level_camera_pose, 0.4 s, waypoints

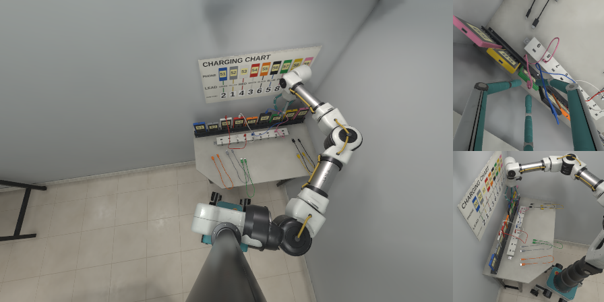R 334 904 622, -3 100 2, -92 -2 -38, 36, tips 0 -25 199, 21 12 200, -21 12 200. Base. Camera 1080, 0 93 36, 100 0 0
R584726405497600502408498462036t500500500i500500500m500500500 B500500500

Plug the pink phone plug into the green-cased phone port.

R583719405497600502408498462037
